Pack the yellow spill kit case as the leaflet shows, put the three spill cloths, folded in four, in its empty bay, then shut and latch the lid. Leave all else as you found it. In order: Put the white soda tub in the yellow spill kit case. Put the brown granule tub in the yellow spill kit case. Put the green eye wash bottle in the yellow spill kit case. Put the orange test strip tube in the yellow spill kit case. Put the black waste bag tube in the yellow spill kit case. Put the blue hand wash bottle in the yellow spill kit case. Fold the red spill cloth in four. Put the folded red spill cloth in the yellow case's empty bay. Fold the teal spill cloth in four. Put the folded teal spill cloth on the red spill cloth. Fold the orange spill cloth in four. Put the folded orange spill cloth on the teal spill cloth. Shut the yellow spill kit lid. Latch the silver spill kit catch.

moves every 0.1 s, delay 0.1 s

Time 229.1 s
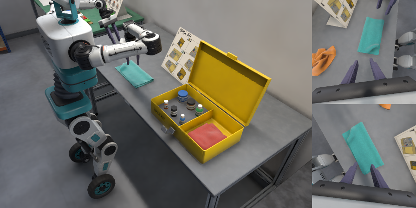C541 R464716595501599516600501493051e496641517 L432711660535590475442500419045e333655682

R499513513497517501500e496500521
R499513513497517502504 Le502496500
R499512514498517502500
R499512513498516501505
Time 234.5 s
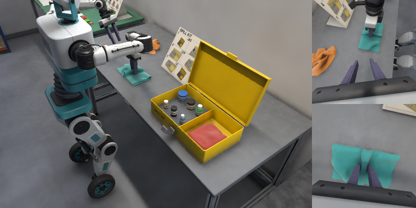C541 R462747616500600500556500417027e485657547 L432711660535590475442500419045e333654682

hold
hold
R500501500499500500493
hold
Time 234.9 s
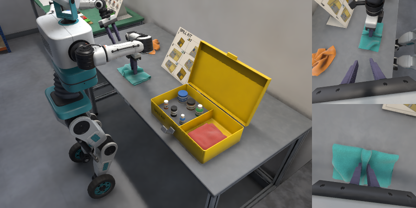C541 R462747615500600500556500417015e485657547 L432711660535590475442500419045e333654682

hold
hold
R500501500500500500493
hold
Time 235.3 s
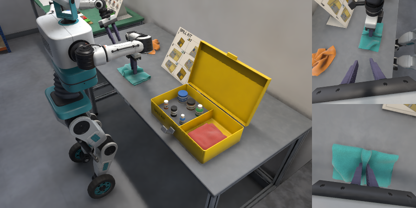C541 R462747615500600500556500417015e485657547 L432711660535590475442500419045e333654682

hold
hold
R500501500500500500494
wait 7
R501496499
R501491499
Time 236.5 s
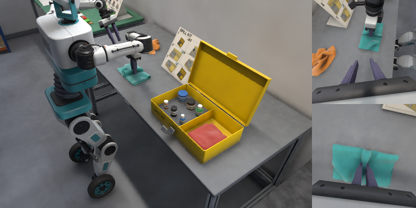C541 R462747616500600500556500417012e485657547 L432711660535590475442500419045e333654682

R500485500
R500480500
R500478500
R501477499
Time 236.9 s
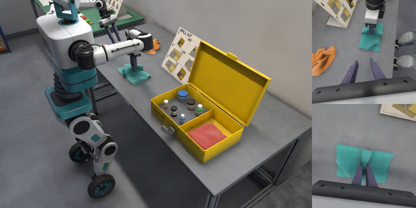C541 R462739615500600500556500417012e486654546 L432711660535590475442500419045e333654682

R501472497500501500500e502482496
R502466495500503500500e503479493
R503464495499504500500e502479493
R504463494499504500500e502481492
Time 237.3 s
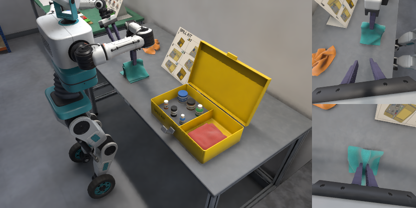C541 R463726614500600501554500416012e487647544 L432711660535590475442500419045e333654682

R503463493499504500500e502480490
R503464494500504500500e501481491 L500500500
R503472496500503500500e500485494
R501482497499502500500
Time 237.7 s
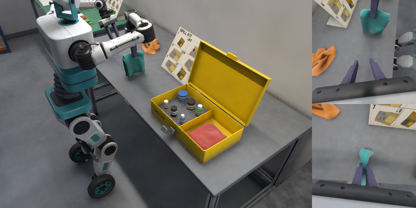C541 R465710611500600501549500413012e488638540 L432711660535590475442500419045e333654682

R501491499
hold
R500500500
hold
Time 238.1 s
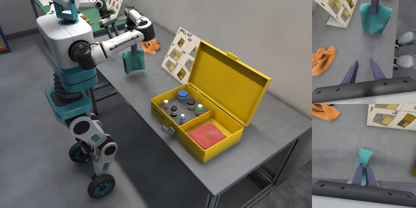C541 R465707611500600500548499412012e488636540 L432711660535590475442500419045e333654682

R500500500500501500500
hold
hold
L508500504500501500503
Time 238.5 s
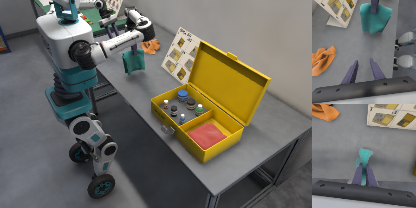C541 R465707611500600500547499412012e488636540 L432711660535590475442500419045e333654682

L518500508499501499506
L527500511498502498500
L531499513498502497500
L526499511
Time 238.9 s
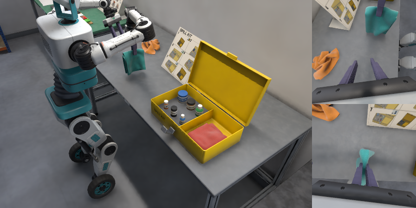C541 R465707611500600500547499412012e488636540 L440711663536589473440500420051e340655683

L517500508500501499500
L508500504
L502500501500500499500
hold
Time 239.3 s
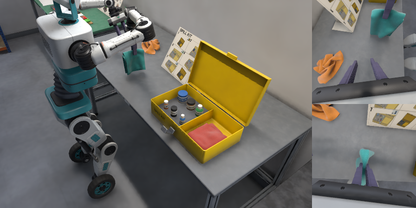C541 R465707611500600500547500412012e488636540 L447711666537588471438500421051e347656684

hold
hold
R501497498500503500500 L501497494499499498500
R503494496500507500500 L501494487498497497500e493495500
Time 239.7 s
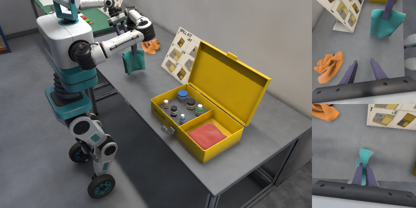C541 R465707611500600500547500412012e488636540 L447711666538588471439500421051e347656684

R505490494500511500500 L502491480497496495500
R507488493500513500500 L503489476496496494500
R508486493500514500500 L502489475496496493500
R508487493500515500500 L502489474496495493500
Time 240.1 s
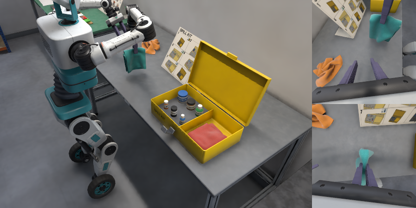C541 R468702608500600500532500405012e488634537 L448707657546583470444501417051e343655683

R507487493500515500500 L503489474496495493500
R507487493500514500500 L503489474496496493500
R508487493500514500500e501490491 L503489475496496493500
R507487493500514500500e500489491 L503488475496495493500
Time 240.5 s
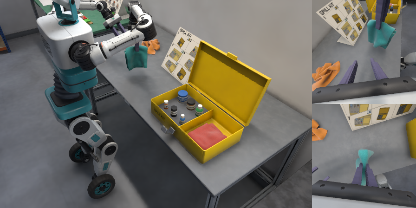C541 R471696605500600500507500400012e489630532 L449701644558575469451503413051e337655682

R507487493500514500500 L502489475496495494500
R508488493499514500500 L502489475496496494500
R508487493500514500500 L502488475496496493500
R507487493500514500500 L502489475495495493500
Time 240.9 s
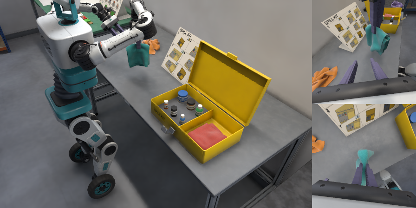C541 R475690602500600500486500401012e489626528 L450696633568567470458502409051e336655682

R507487492500514500500 L502489474495495493500
R507488493500514500500 L502489475496496493500
R506491495500511500500 L502491481497497495500
R504493497499507500500 L501494488498498497500
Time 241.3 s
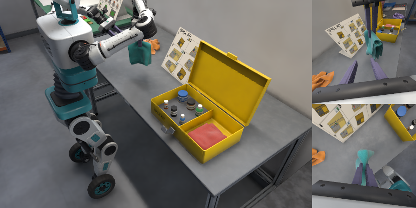C541 R477686599500600500469500405012e489624525 L451692624575559471463501407051e336656682

L501497494
R500499500500501500500
L500500500
hold
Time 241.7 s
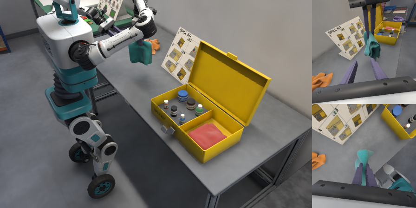C541 R478684598500600500465500406012e489624525 L452691622576558471465500406051e338656682

hold
hold
hold
hold
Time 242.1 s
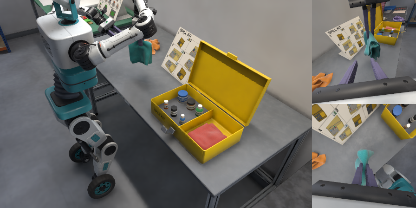C541 R478684598500600500465500406012e489624525 L452691622576558471465500407051e337656682

hold
hold
hold
hold
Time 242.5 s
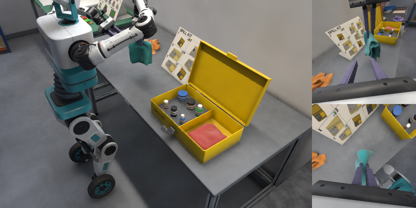C541 R478684598500600500465500406012e489624525 L452691622576558471465500407051e337656682

hold
L504506499
L509513499
L514520498
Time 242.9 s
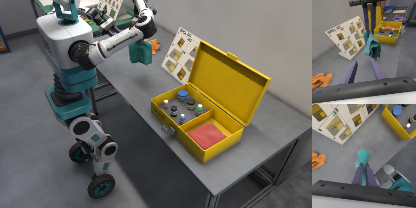C541 R478684598500600500465500406012e489624525 L453693621576558471464500407051e338657683

L516525498
L517525497
L518521496
L517517494e520510500
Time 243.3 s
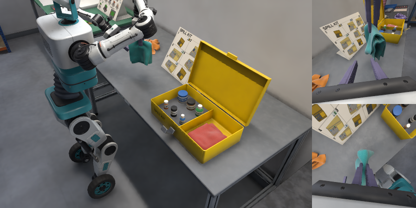C541 R478684599500600500465500406012e489624525 L460703620576558471464500407051e346662683

L516515493e520509499
L516513493e520510498
L516513494e519511497
L516512494e517511497
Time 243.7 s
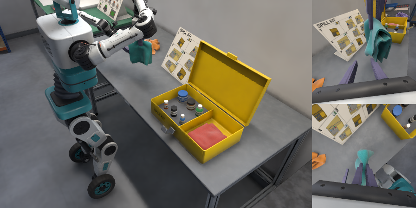C541 R478685598500600500465500406012e489623525 L467710617576558471464500407051e355667683

L514511493500500499525e516510496
L510507491
L505503489500499500540
L501499487500499500530
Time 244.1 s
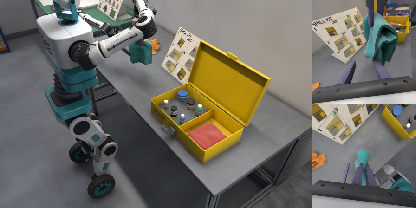C541 R478685598500600500465500406012e489624525 L473713614577557471464500407074e362671681

L499496487500500500521
L498494487
L498494488500500500504
L499495491
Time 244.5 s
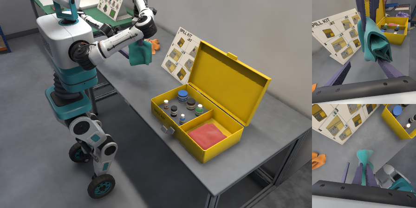C541 R478684599500600500465500406012e489624525 L472712608577557471465500406110e366673680

L500497494
L500498497
hold
hold
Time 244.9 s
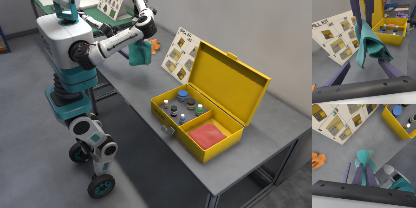C541 R478684598500600500465500406012e489624525 L472711606577557471465500406110e368674679

hold
hold
hold
hold
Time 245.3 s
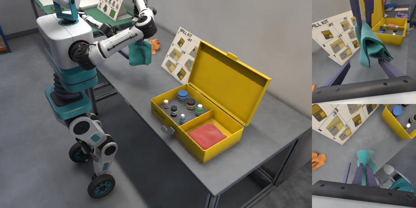C541 R478684598500600500465500406012e489624525 L472711606577557471465500406110e368674679

hold
hold
hold
hold
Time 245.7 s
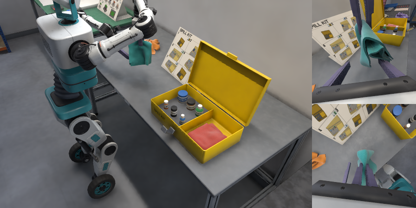C541 R478684598500600500465500406012e489624525 L472711606577557471465500406110e368674679

hold
hold
hold
hold
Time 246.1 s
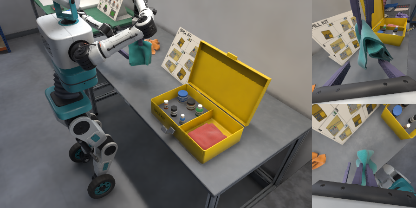C541 R478684598500600500465500406012e489624525 L472711606577557471465500406110e368674679

hold
hold
L496498504500500500495
R500500499 L492496508500500500486
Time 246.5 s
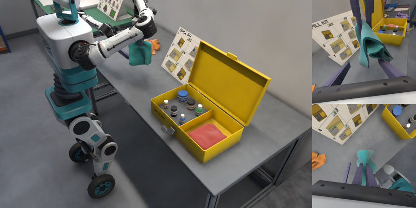C541 R478684598500600500465500406012e489624525 L472711606577557471465500406110e368674679

R501500497 L488492513
R502500495500501500500 L483489515500500500474
R504499492 L478486514
R505498489500501500500 L476484513500500500483
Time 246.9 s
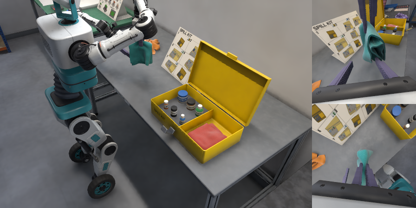C541 R479685597500600500464500407012e489624523 L466707612577557471465500406084e360670682

R506498486500502500500 L477483515
R508498482e502498482 L480485519500499501496
R514498471499503499500e503498472 L488490524501496504500
R520498461499505499500e504501462 L495496527501493507500
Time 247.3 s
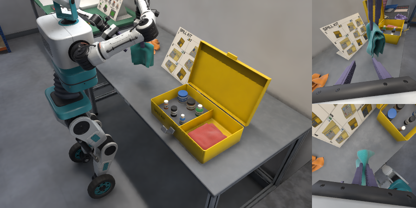C541 R482684590500600500463500407012e491624517 L456700620577558473467500406066e346663683

R523499456499505499500e503505458 L501500530501491509500
R523499455498505499500e500505459 L504502533502490509494
R522498456498506499500e497505460 L506502535502490508500
R522497456499505499500 L506503535502490508497
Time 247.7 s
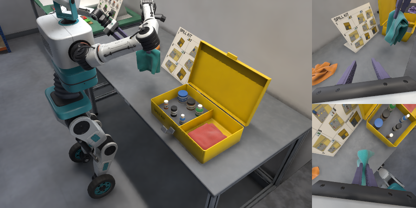C541 R493683568502600499454500411011e491626495 L457700635571569486482499402060e345658683

R523498456499505499500 L506504534502490508500
R523498456498505498500 L507503533502490508500e512492501
R523499457499506498500 L509505532501490508500
R524499458501506498500 L511507529501490508500
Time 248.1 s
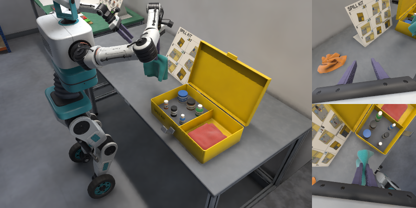C541 R503682549504600498448501415011e488630478 L460701650563577497496499400057e350655684

R526501459502506497500 L514509527500490508500
R528501459503507497500 L517509526500489507497
R528501460504507496500 L518511524499489506500
R527501460504506496500 L519512523499490506500
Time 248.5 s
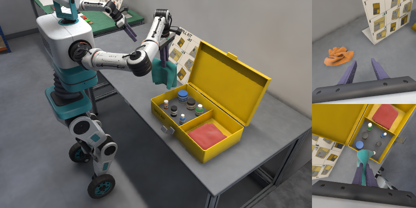C541 R514682533508600502441506419011e484635466 L466705660555583505510499401057e358655684

R528501461504507496500 L519512523499490506500
R529501461504507496500 L519512523499489506500
R528501460504507496500 L519512522499489506500
R527501460505507496500 L519512522500490506500e529497492
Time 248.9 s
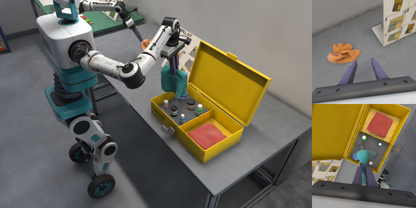C541 R526683516513599508434515426011e477642455 L474711670545589510526498403054e369656682

R528501460505507496500 L518513522500490506500
R529501461504506496500 L518513521499490506500
R530502462504506496500 L515513516499492504500
R531503462505506495500 L512512512500495502500
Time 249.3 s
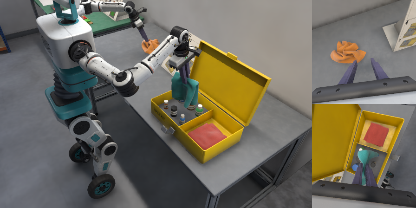C541 R539684499519597514429523434011e471647448 L482716679535593514540499408054e383656678

R531504462505505494500 L510511510500497501500
R531504463505505493500 L509511508500497501500
R532504463505505494500 L509512508500497500500
R533504464506505494500 L509513508500497500500
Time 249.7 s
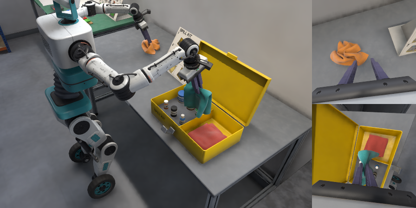C541 R554686480529594520426535442011e468650445 L487722684532593516545500411054e390659674

R533506466506505493500 L509513508500497501500
R533510469506505493500 L509512508500497501500
R529517482506503492500 L506508505
R525522497506501490500
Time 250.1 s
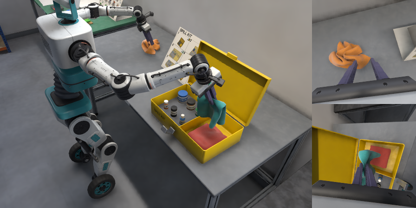C541 R568691467538588527427547451011e469650446 L490727687530594517549500413054e395661670

R522524507506501489500
R522523513507500489500
R524520518508499489500 L500500500
R525515519508500488500
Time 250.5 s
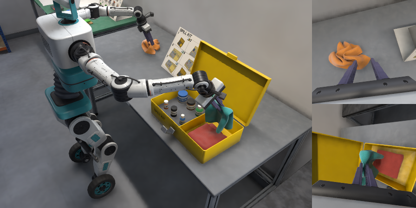C541 R577700470550580534434560455010e468651445 L490727687530594517549500413054e395661671

R521509516507500490500
R514505512505500493500
R506502507
hold
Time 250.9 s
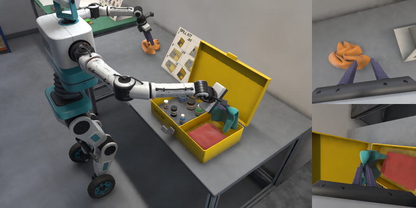C541 R585704476559570540442571461010e470652447 L490727687530594517549500413054e395661671

hold
R500500501
hold
R500500501501500499500
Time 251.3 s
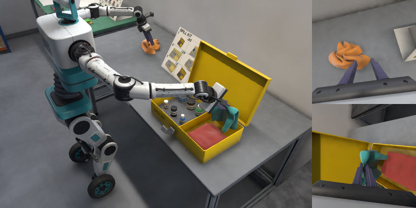C541 R585704476559570540442571461010e470652447 L490727687530594517549500413054e395661671

hold
hold
hold
hold
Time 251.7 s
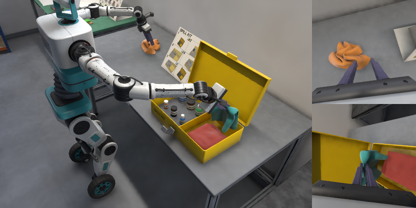C541 R585704476560569540442572461010e469652446 L490727687530594517549500413054e395661671

hold
hold
hold
R500505500
R498510499
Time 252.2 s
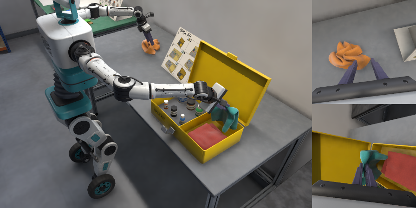C541 R585704476560569540443572461010e469652446 L490727687530594517549500413054e395661671

R495514497501500498500
R492516494
R487513491502499498500
R482510488502499498500
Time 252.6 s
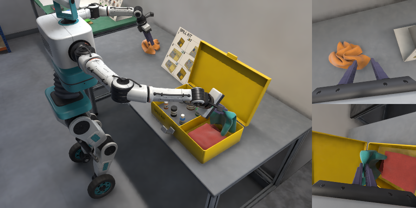C541 R582710475561568541444573462010e467653445 L490727687530594517549500413054e395661671

R480507486502500498500
R479507487
R479508487
R480509487500500501500
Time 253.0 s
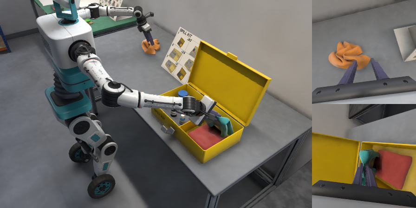C541 R572714468562566542445575463010e457653438 L490727687530594517549500413054e395661671

R481511487499500502500
R481514487498499503500
R481516488497499504500
R483517489496500505500
